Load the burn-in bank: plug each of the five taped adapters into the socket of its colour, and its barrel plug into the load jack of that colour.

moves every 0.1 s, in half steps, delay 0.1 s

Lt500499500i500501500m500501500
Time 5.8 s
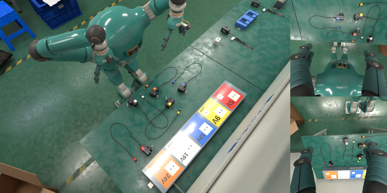C560 R448686395501600501570499572126t500425646i512574647m488574647e379655401 L530676435500600500430500428126t500575645i512426647m488426647e553647499

R495508491 L501506504501510501500t500491500i500509500m500509500
R484520479 L502516509503524503500t500488500i500512500m500512500
R474536462e477544472 L506530513504542507500t500489500i500511500m500511500
R464548449e469548477 L509540519507558510500t500492500i500511500m500511500
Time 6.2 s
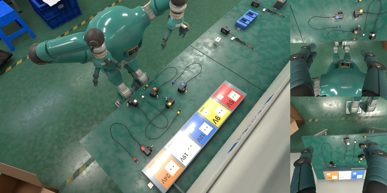C560 R446690392501600501570499572126t500425646i512574647m488574647e378658399 L530678436498600501422499438112t500565646i512436647m488436647e554648500

R462554446e465536497 L509544522509564510500t500493500i500511500m500511500
R462554446e464518519 L509542522510564508500t500494500i500511500m500511500
R460550447 L509544522511566506500t500494500i500511500m500511500
R464546451 L507546523512570505500t500494500i500504500m500504500
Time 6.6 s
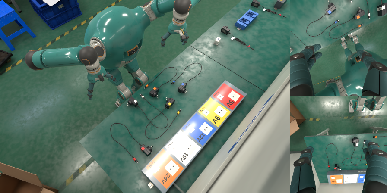C560 R438701379501600501569499572126t500425646i512574647m488574647e370666398 L532688441494599510402496481091t500557646i512449647m488449647e561656500

R471540459 L507548523514572504500t500493500i500504500m500504500e510516496
R477530469499500501500 L507548523515572502500i500499500m500499500e501500501
R485520481 L509546525516572499500t500496500i500507500m500507500e501500501
L509548525514572498500t500501500i500501500m500501500e503504500
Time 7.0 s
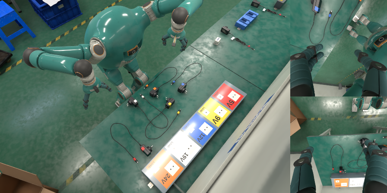C560 R432709371500600501569499572126t500425646i512574647m488574647e366666403 L534698447501597523407493535080t500550646i512453647m488453647e564660499

R499502499 L507550523513572496500t500499500e500498503
L506548524512572495500t500483499i500511499m500511499e504504502
L504546526513572494500t500498500i500500499m500500499e503498506
L507548526512574492500t500500499i500498500m500498500e502498509
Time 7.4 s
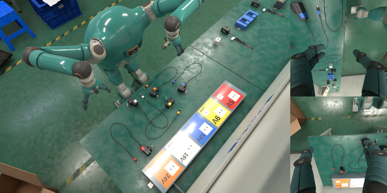C560 R432710371500600500569500572126t500425646i512574647m488574647e366666403 L536709452519594527439490578066t500542646i512459647m488459647e564661499

L507548526510574491500e508508509
L507548529509572489500e514516509
L506544527506568489500t500501500i500499500m500499500e516516512
L504540523505560490500e518516514
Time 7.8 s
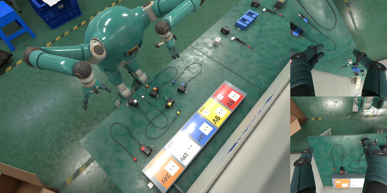C560 R432710371500600500569500572126t500425646i512574647m488574647e366666403 L538718457537591520483486597074t500546645i512455647m488455647e566662501

L503532519503550492500e515514514
L504524513500536494500e512512513
L502516509499522496500e507506510
L501508504500510497500
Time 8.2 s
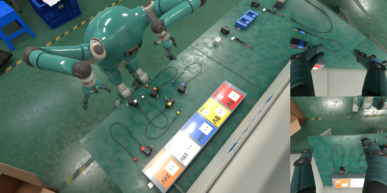C560 R432710371500600500569500572126t500425646i512574647m488574647e366666403 L539726461548587504522484596075t500547645i512455647m488455647e569665504

hold
hold
hold
B502503494
B505508482
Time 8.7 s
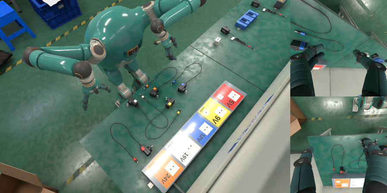C560 R432710371500600500569500572126t500425646i512574647m488574647e366666403 L539726462549587502524484596075t500547645i512455647m488455647e569665504

B509514468
B512519455
B516524444
B518527436
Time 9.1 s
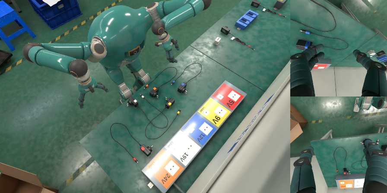C560 R426710374500600500576500565126t500425646i512574647m488574647e363666412 L541726455549587498532484593075t500547645i512455647m488455647e575665495

B520529431
B521530429
L500500500 B520529430
B519527434
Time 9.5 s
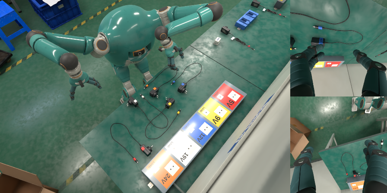C560 R415710383500600500588500548126t500425646i512574647m488574647e361666433 L544726438548587488551484584075t500547645i512455647m488455647e585665470

B517524442
B513520452
B509515465
B506509479
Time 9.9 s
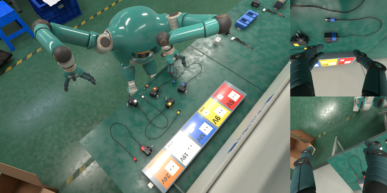C560 R406710392500600500595500532126t500425646i512574647m488574647e362666452 L543727423545587480566484574075t500547645i512455647m488455647e590665447

B502503492
hold
hold
hold
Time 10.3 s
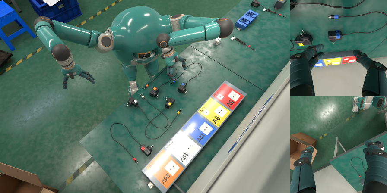C560 R404710395500600500596500528126t500425646i512574647m488574647e363666456 L542726420544587478568484571075t500547645i512455647m488455647e590665442

hold
hold
hold
L500504500
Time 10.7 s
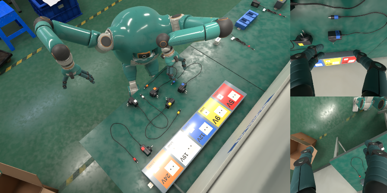C560 R404710395500600500596500528126t500425646i512574647m488574647e363666456 L542726420544587478568484571075t500547645i512455647m488455647e590665443

L499522496
L497542494500502500500
L497546494e492510488
L497538494e490494495
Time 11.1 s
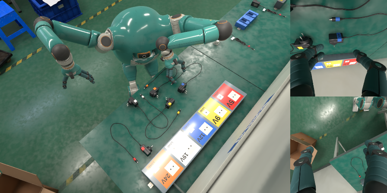C560 R404710395500600500596500528126t500425646i512574647m488574647e363666456 L542733420544587478569483571075t500547645i512455647m488455647e590668440

L497520497e493492498
hold
hold
hold
hold
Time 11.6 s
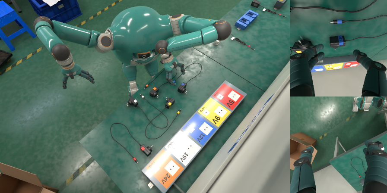C560 R404710395500600500596500528126t500425646i512574647m488574647e363666456 L542736419544587477569484571075t500547645i512455647m488455647e588667440

L505516493500498500500
L512534486501496501500
L518546484501494501500
L520546487
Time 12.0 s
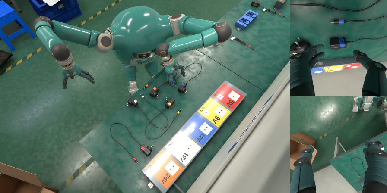C560 R404710395500600500596500528126t500425646i512574647m488574647e363666456 L543741417544587479568484572075t500547645i512455647m488455647e589670439

L520544490
L519538491
L515530492
L512520495
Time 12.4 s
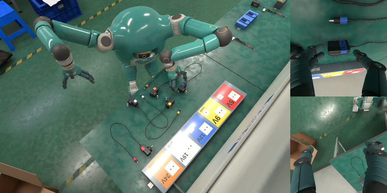C560 R404710395500600500596500528126t500425646i512574647m488574647e363666456 L548751415544587479567484573075t500547645i512455647m488455647e592676438

L506510497
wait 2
Lt500496500i500504500m500504500
Lt500488500i500512500m500512500
L500500500t500488500
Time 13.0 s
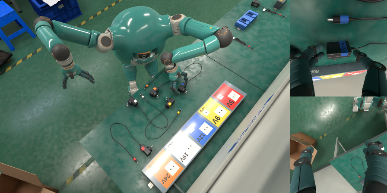C560 R404710395500600500596500528126t500425646i512574647m488574647e363666456 L549753414544587479567484573075t500547645i512455647m488455647e593678438

Lt500499500i500501500m500501500e496492501
Lt500489498i500508499m500507499
Lt500474493i500520496m500519496
Lt500461485i500531491m500530491
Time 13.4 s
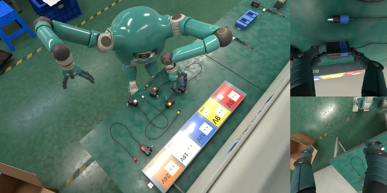C560 R404710395500600500596500528126t500425646i512574647m488574647e363667456 L549753414544587479567484573059t500538645i512462647m488463647e593677438

Lt500462486i500531491m500529492
Lt500461485i500534490m500532491
Lm500531491
Lt500462486i500533491
Lt500463486i500532491m500530491
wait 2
L500472500
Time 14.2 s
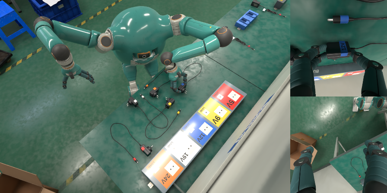C560 R404710395500600500596500528126t500425646i512574647m488574647e363667456 L549753414544587479567484573054t500536645i512463646m488465646e593677438

L500442497501498501500
L505424485507488507500t500464487i500531492m500529492
L512418468512478516500
L515432451517468528500
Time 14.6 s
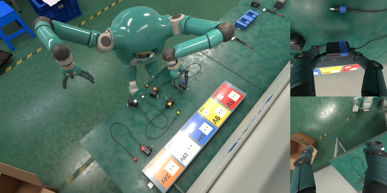C560 R404710395500600500596500528126t500425646i512574647m488574647e363667456 L549740412541590485563484576054t500536645i512463646m488465646e594672442

L520450439519458536500
L523460433518454541500e515508511
L525464432513456542500
L526464433511456542500
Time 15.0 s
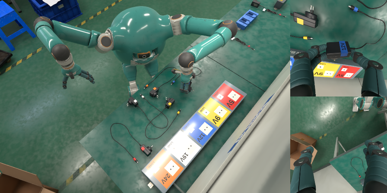C560 R404710395500600500596500528126t500425646i512574647m488574647e363667456 L553729399515599507540487591054t500536645i512463646m488465646e599672446

L525468435508456544500
L525474435503456545500
L525478435501456545500
L526484436498456545500
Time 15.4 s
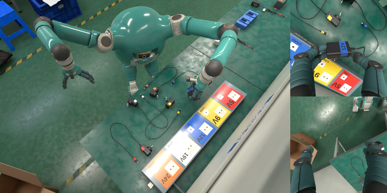C560 R404710395500600500596500528126t500425646i512574647m488574647e363667456 L558722385477597511511491599054t500536645i512463646m488465646e601677446

L524490438493456546500e519524509
L524494438491456546500
L526498439488456546500
L523504439484456544500
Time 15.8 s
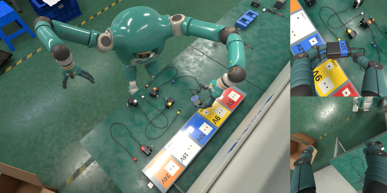C560 R404710395500600500596500528126t500425646i512574647m488574647e363666456 L562720372447585497484494599054t500536645i512463646m488465646e605683447

L523506439479458543500
L523512439475458541500
L523520439474460537500
L525536447479470527500
